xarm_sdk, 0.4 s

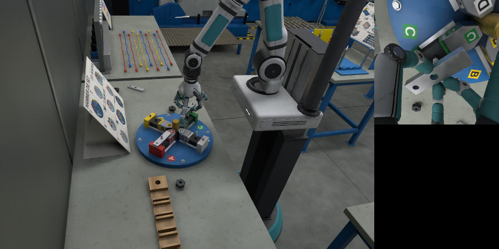R 378 -42 118, 0 0 -100, 76 -65 0, 23, tips 0 -21 133, 111 -36 131, 9 16 132, -9 17 132, -112 -36 129. Base. Camera 602 956 835, -17 -76 -62, -98 16 8
arm.set_servo_cartesian([378.4, -41.9, 118.0, 179.9, 0.1, 49.8])
arm.set_gripper_position(125)
arm.move_thumb(0.0, -21.2, 132.9)
arm.move_index(110.6, -35.7, 130.5)
arm.move_middle(9.1, 16.4, 132.4)
arm.move_ring(-9.1, 16.5, 132.1)
arm.move_little(-111.8, -36.2, 129.4)
base.move(0.0, 0.0, 0.0)

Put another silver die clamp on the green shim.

arm.set_servo_cartesian([379.7, -41.0, 110.8, 178.3, -0.5, 49.8])
arm.set_gripper_position(44)
arm.move_thumb(0.0, -3.3, 118.3)
arm.move_index(110.1, -35.9, 131.0)
arm.move_middle(11.9, -0.4, 122.4)
arm.move_ring(-11.0, -0.4, 122.1)
arm.move_little(-112.1, -36.2, 129.1)
base.move(0.0, -0.2, 0.0)
